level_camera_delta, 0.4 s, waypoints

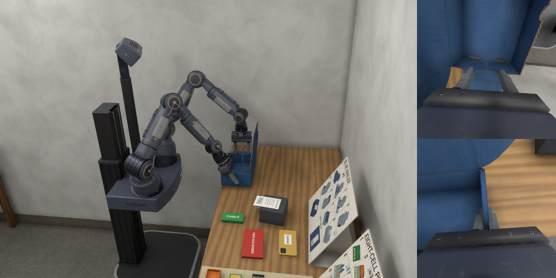R 86 1092 1651, 50 86 -14, -22 -4 -98, 8. L 134 1047 1882, 2 100 0, -98 2 18, 60. Base. Camera 1127, -3 45 89, 100 6 0

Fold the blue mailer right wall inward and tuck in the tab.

R500518499499500501499 L497513500500500502502 B500500500
